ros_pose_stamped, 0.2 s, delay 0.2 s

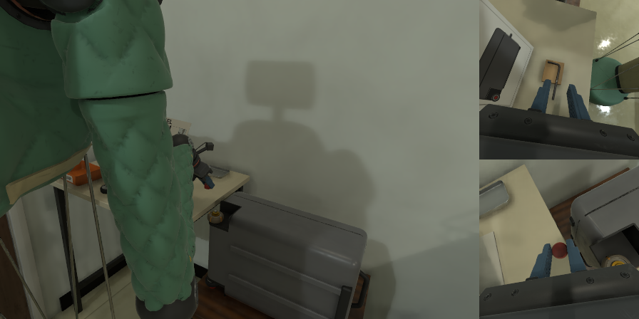R 668 -144 82, 54 -27 -80, -44 -90 0, 27. L 603 160 89, -12 -59 -80, -98 20 0, 30. Base. Camera -261 -535 559, 90 27 -35, 31 -95 7
right_pose: {position: {x: 0.6680, y: -0.1441, z: 0.0821}, orientation: {x: 0.923, y: -0.217, z: 0.310, w: 0.072}}
right_gripper: {position: 0.0266}
left_pose: {position: {x: 0.6028, y: 0.1603, z: 0.0890}, orientation: {x: 0.599, y: -0.735, z: 0.201, w: 0.246}}
left_gripper: {position: 0.0300}
base: {forward: 0.0000, left: 0.0000, turn_left: 0.000}

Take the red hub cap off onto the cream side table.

right_pose: {position: {x: 0.7136, y: -0.1082, z: 0.0705}, orientation: {x: 0.928, y: -0.192, z: 0.312, w: 0.066}}
right_gripper: {position: 0.0002}
left_pose: {position: {x: 0.6025, y: 0.1604, z: 0.0891}, orientation: {x: 0.599, y: -0.735, z: 0.201, w: 0.245}}
base: {forward: 0.0000, left: 0.0000, turn_left: 0.001}
